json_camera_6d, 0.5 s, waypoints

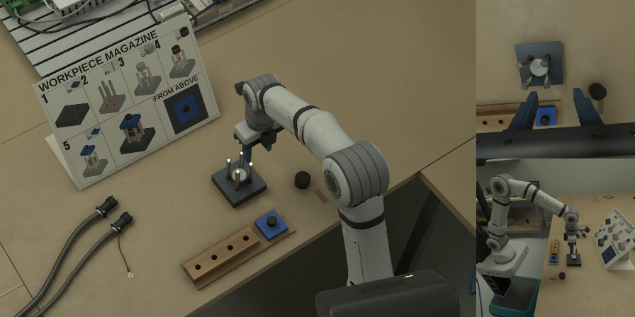R 45 -17 1869, -3 55 84, 82 -46 33, 49. Camera 1702, 2 -55 -84
{"arm": {"position": [0.045, -0.017, 1.869], "rotation": [-0.570, -0.696, 0.437, 0.821, -0.462, 0.334], "gripper": 0.049}}

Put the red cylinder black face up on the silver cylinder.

{"arm": {"position": [0.147, -0.004, 1.898], "rotation": [-0.570, -0.694, 0.440, 0.822, -0.463, 0.333], "gripper": 0.058}}
